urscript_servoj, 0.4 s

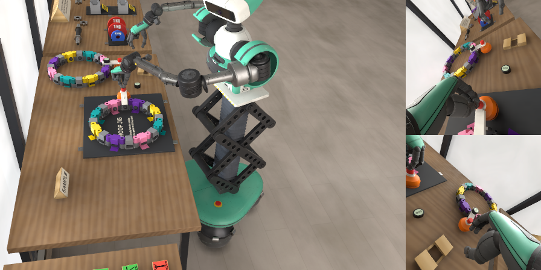R joints 97 132 -95 125 86 -48 3, 295 -528 149, 2 2 -100, 98 -18 2, 37, tips 15 21 124, 23 73 126, 6 73 126, -10 40 66, -21 39 60. L joints 85 -7 -87 63 83 -51 -10, 473 -243 100, 1 -1 -100, -22 98 -1, 0, tips 15 -45 124, 22 -51 124, 5 -48 124, -10 -40 61, -21 -39 55. Torso joints 250. Base. Camera 1002 1448 1187, -40 -68 -62, -89 46 8
servoj([1.6880, 2.3101, -1.6601, 2.1732, 1.5082, -0.8385, 0.0592]) # right
rq_move(156) # right
set_thumb([0.015, 0.021, 0.124]) # right
set_index([0.023, 0.073, 0.126]) # right
set_middle([0.006, 0.073, 0.126]) # right
set_ring([-0.010, 0.040, 0.066]) # right
set_little([-0.021, 0.039, 0.060]) # right
servoj([1.4759, -0.1173, -1.5227, 1.0988, 1.4473, -0.8939, -0.1722]) # left
rq_move(255) # left
set_thumb([0.015, -0.045, 0.124]) # left
set_index([0.022, -0.051, 0.124]) # left
set_middle([0.005, -0.048, 0.124]) # left
set_ring([-0.010, -0.040, 0.061]) # left
set_little([-0.021, -0.039, 0.055]) # left
set_torso([0.250])
set_base([0.000, 0.000, 0.0000])

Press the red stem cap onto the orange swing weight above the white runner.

servoj([1.6955, 2.2905, -1.6663, 2.1551, 1.5491, -0.8393, 0.0021]) # right
rq_move(138) # right
set_thumb([0.015, 0.016, 0.124]) # right
set_index([0.024, 0.078, 0.126]) # right
set_middle([0.006, 0.078, 0.126]) # right
servoj([1.4611, -0.1301, -1.5302, 1.0728, 1.4464, -0.8883, -0.1876]) # left
rq_move(254) # left
set_thumb([0.018, -0.071, 0.111]) # left
set_index([0.020, -0.041, 0.120]) # left
set_middle([0.005, -0.037, 0.118]) # left
set_ring([-0.010, -0.041, 0.057]) # left
set_little([-0.021, -0.041, 0.052]) # left
set_torso([0.249])
set_base([0.000, 0.000, -0.0004])
